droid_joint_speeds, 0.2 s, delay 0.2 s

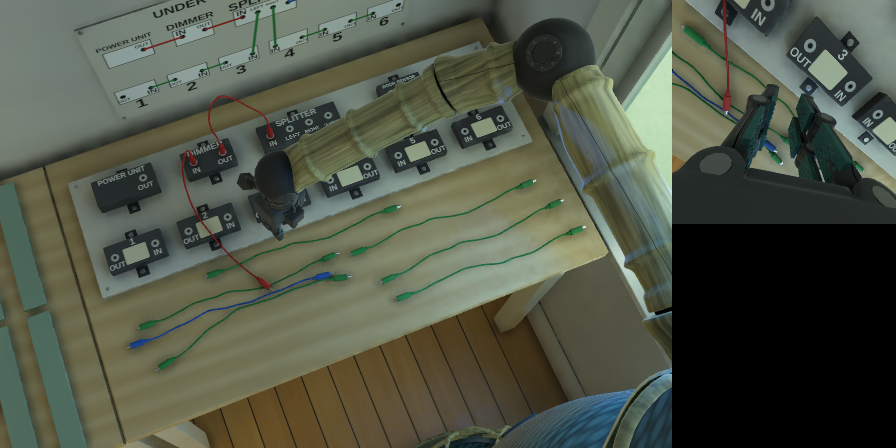R joints 98 12 54 90 97 53 61, 753 83 104, 5 4 -100, 23 -97 -3, 24. Torso joints 777. Camera 224 287 1571, 30 -19 -94, -53 -85 0

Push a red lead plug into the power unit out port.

[0.00, 0.01, -0.02, 0.03, -0.02, -0.02, 0.03, 0.78, 0.000]
